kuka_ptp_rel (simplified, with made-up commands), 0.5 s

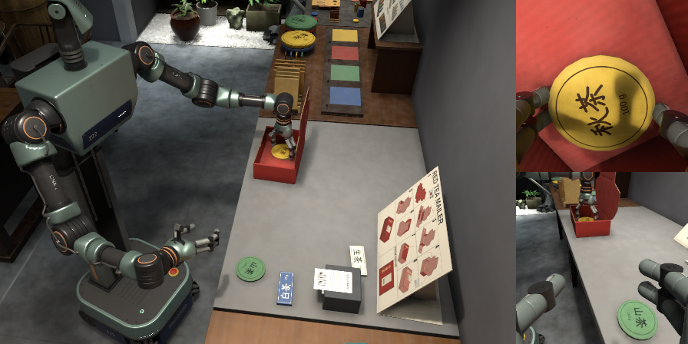R joints 28 16 77 88 -96 8, 565 -132 1028, 4 95 -31, 99 0 12, 69, tips 0 -44 146, 12 42 147, -12 42 146. L joints 24 38 59 35 -89 -38, 498 553 820, 0 0 -100, -94 33 0, 93, tips 0 56 146, 12 -54 147, -12 -54 147. Torso joints 750. Base. Camera 1135 -831 2054, -36 65 -67, 88 47 -1

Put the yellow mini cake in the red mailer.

R: PTP_REL {A1 0.04, A2 -0.03, A3 -0.08, A4 -0.04, A5 -0.01, A6 -0.02}
L: PTP_REL {A1 0.08, A2 -0.08, A3 -0.18, A4 -0.09, A5 0.08, A6 -0.07}
L: GRIP(102.6)
L: SET_thumb({thumb_x 0.0, thumb_y 17.2, thumb_z -0.3})
L: SET_index({index_x 0.0, index_y -14.3, index_z 0.0})
L: SET_middle({middle_x 0.0, middle_y -13.8, middle_z -0.1})
